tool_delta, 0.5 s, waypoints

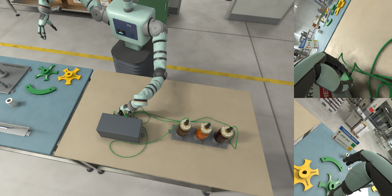R -609 599 873, 0 100 0, -43 0 -90, 81, tips 13 -10 103, 18 89 104, 3 90 105. L -126 873 436, -5 98 -21, 98 0 -21, 19, tips 13 -24 104, 17 -56 105, 4 -55 105. Base. Camera 916, 1 84 54, 100 -1 0

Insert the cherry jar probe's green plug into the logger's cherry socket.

R500499500 L488501502500500500485t501474490i500516494m501511495 B500500500
